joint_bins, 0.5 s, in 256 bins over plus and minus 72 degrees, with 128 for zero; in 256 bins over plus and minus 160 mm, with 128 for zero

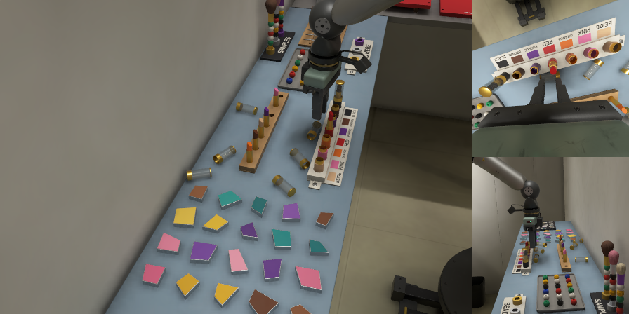R joints -28 47 -28 86 25 54 3, 621 98 72, 0 0 -100, 19 98 0, 21. Torso joints 495. Base. Camera 500 1000 689, 26 -72 -64, -95 -32 -3

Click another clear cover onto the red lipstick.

132 133 132 125 128 124 119 147 128 128 128 128
